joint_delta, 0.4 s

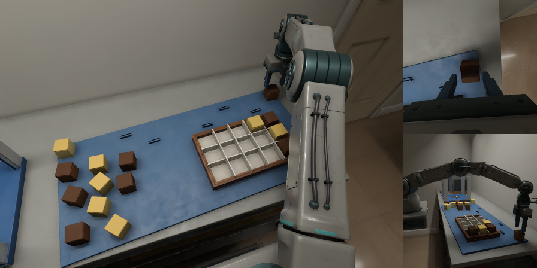R joints 29 66 -1 45 1 68 -23, 675 -341 87, 0 0 -100, -10 -100 0, 54. Torso joints 536. Base. Camera 130 134 696, 54 -18 -82, -31 -95 1

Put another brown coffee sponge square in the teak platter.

R501527500498500476499497 B500500500
